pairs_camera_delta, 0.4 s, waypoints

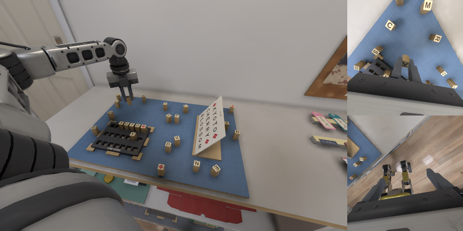R 286 121 117, 0 76 65, 80 39 -46, 110. L -204 -79 607, 1 76 65, 92 -25 29, 17. Base. Head 37 40. Camera 432, 0 -76 -65

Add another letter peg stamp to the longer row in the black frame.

R: position x=+0 y=-1 z=+0 | L: position x=-11 y=+21 z=-26 rotation rx=-0.2 ry=+29.3 rz=+25.0 grip=-17 | base forward=+0 left=+0 turn_left=+0.0
